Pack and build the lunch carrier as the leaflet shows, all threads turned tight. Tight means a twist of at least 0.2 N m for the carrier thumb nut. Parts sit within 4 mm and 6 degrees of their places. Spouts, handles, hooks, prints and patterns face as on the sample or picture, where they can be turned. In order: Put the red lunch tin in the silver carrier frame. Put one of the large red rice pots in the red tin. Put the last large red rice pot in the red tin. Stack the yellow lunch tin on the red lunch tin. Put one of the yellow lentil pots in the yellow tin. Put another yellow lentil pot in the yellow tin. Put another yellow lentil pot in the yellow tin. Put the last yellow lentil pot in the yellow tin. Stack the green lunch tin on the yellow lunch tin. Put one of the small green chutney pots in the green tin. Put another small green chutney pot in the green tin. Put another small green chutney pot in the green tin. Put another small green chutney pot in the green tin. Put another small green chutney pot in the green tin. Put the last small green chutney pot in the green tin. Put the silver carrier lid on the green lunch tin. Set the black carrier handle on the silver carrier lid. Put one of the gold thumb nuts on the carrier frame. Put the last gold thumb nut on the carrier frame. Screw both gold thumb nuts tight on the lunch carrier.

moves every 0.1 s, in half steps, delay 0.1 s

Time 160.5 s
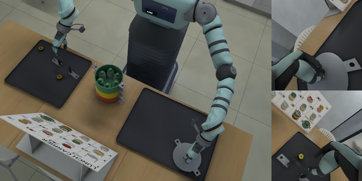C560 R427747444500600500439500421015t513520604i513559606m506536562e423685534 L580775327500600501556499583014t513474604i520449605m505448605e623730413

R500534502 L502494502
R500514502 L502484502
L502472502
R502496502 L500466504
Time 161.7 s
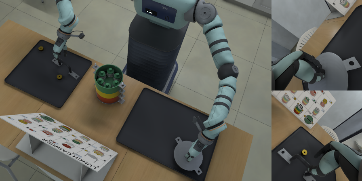C560 R425756444500600500439500421015t513520604i513559606m506536562e422688532 L580769327500600501556499583013t513474604i520449605m506448606e624728412

L504496502
hold
hold
hold
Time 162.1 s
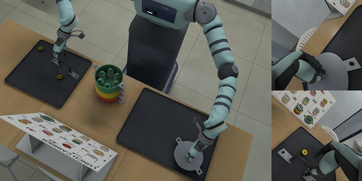C560 R426756444500600500439500421015t513520604i513559606m506536562e422688532 L580769327500600501556499583013t513474605i520449605m506448605e624728412

Rt500499500i500502500
Rt500492501i501509501m499501509
Rt499482501i501519501m498510527
Rt500475500i504523500m497531540
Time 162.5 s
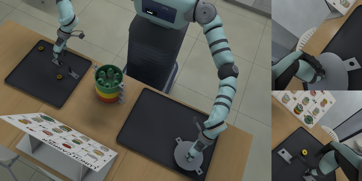C560 R426756444500600500439500421021t513517605i513564606m505536567e422688532 L580769327500600501556499583013t513474605i520449605m506448605e624728412

Rt500476498i505521498m500549533
Ri506513497m501539518
Rm502526503
Rm502513499
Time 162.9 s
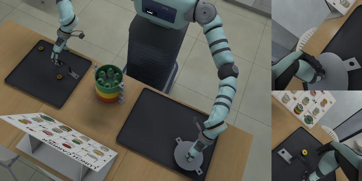C560 R426756444500600500439500421079t513491604i519586605m504580606e422688532 L580769327500600501556499583013t513474605i520449605m506448605e624728412

Ri501503499
hold
Rm500501500
Rt500509501i500495500m500493500 L500490502
